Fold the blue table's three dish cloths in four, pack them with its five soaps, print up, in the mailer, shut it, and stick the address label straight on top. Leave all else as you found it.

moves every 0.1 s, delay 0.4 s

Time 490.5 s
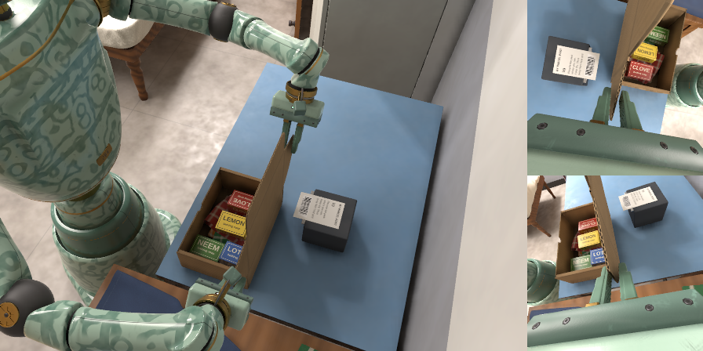C555 R485720338526567570594500465013e399684310 L513713415485591460406500534016e473678489

R500499500499500500497 L500499500500500500497
L499499500
R500500501500500500500 L499499500500500500497
hold
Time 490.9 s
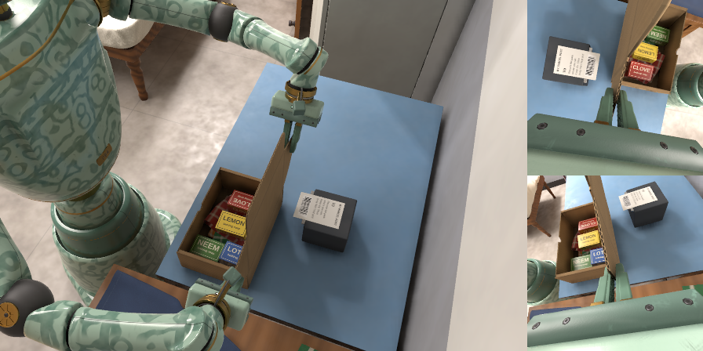C555 R484720338526567570594500465005e399684310 L513713415486591460406500534009e473679489

hold
R499500501500500500507 L499499500500500500507
hold
hold
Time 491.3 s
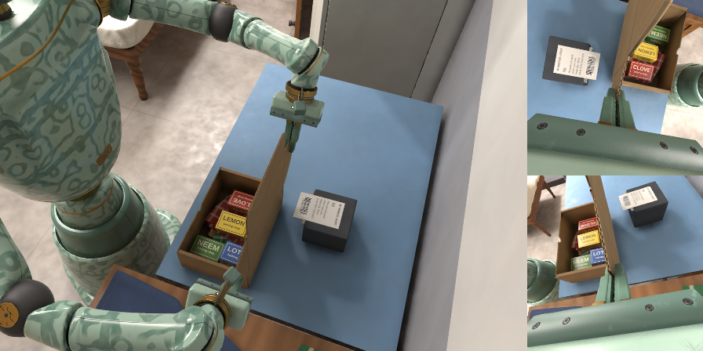C555 R485720338526567570594500466002e399684310 L513713415486591460406500534003e473679489

hold
hold
hold
hold
